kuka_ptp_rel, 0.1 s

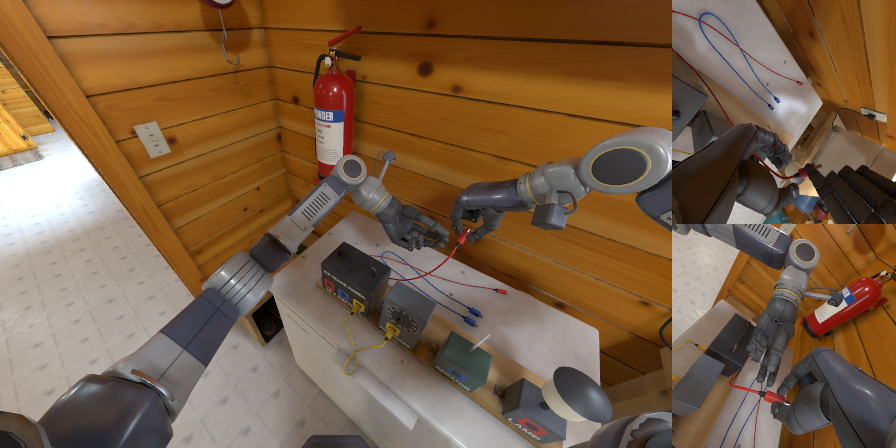R joints 78 101 -71 105 108 -66 -14, 457 -265 357, 9 -7 -99, 74 68 2, 2, tips 15 34 124, 16 57 125, 7 45 63, -10 43 56, -22 42 51. L joints -10 70 -42 49 96 -85 87, 464 -223 339, -66 -75 3, -28 28 92, 26, tips 15 -27 124, 24 -68 125, 6 -67 125, -10 -40 66, -22 -39 60. Torso joints 670. Base. Head 0 42. Camera 118 -2 688, 74 0 -67, 0 -100 0

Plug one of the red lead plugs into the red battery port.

R: GRIP(0.0)
L: PTP_REL {A1 -0.01, A2 -1.22, A3 0.32, A4 1.65, A5 -0.48, A6 2.24, A7 -0.85}
L: GRIP(26.3)
